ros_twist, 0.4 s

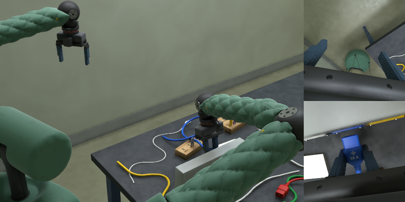R 768 -350 59, -15 -16 -98, -79 61 2, 33. L 865 267 344, 0 0 -100, 0 -100 0, 110. Camera -534 -517 1013, 83 26 -48, 30 -96 -1

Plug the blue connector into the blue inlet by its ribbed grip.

right_twist: {linear: {x: -0.014, y: -0.020, z: 0.002}, angular: {x: 0.00, y: -0.02, z: 0.00}}
right_gripper: {position: 0.024}
left_twist: {linear: {x: 0.000, y: 0.000, z: 0.000}, angular: {x: 0.00, y: 0.00, z: 0.00}}
left_gripper: {position: 0.110}
